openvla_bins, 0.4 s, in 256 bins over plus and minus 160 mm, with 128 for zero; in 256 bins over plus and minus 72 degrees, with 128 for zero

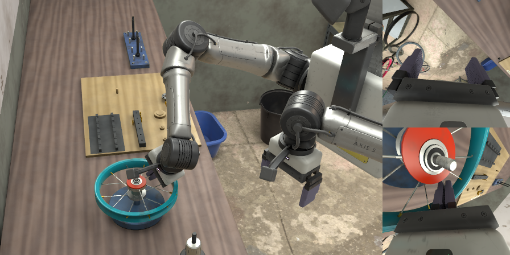R -99 123 1330, -41 34 84, -51 -85 10, 2. L 199 116 1017, -5 80 60, -64 -48 60, 94. Base. Camera 1830, 5 -80 -60

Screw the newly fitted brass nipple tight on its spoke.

127 128 129 81 149 64 1 128 128 128 128 128 128 255 128 128 128
